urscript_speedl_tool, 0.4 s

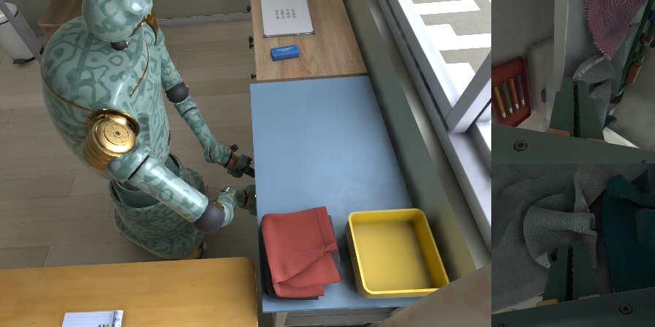R 41 1184 594, 79 58 18, 24 -2 -97, 3. L -18 1186 715, 80 57 -19, 56 -82 -11, 2. Base. Camera 1695, -5 83 55, 100 6 0

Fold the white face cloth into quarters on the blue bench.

speedl(in_tool([-0.009, 0.013, -0.087, -0.12, -0.07, 0.09]), a=5) # right
rq_move(255) # right
speedl(in_tool([0.005, 0.015, -0.052, 0.00, 0.00, 0.00]), a=5) # left
rq_move(255) # left
set_base([0.000, 0.000, 0.000])
